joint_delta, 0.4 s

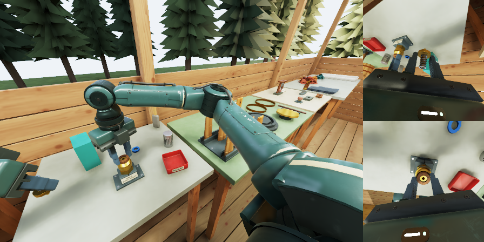R joints 98 24 -86 93 98 -97 -132, 457 -62 899, -1 0 -100, 37 -93 0, 33. L joints 117 49 -95 128 93 -71 47, 405 100 956, 40 -28 -88, 57 82 0, 30. Torso joints 250. Base. Camera 104 -52 1203, 71 -50 -50, -57 -82 0

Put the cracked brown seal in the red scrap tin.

R504499504497503494499489 L500500500501500500501496 B500500500
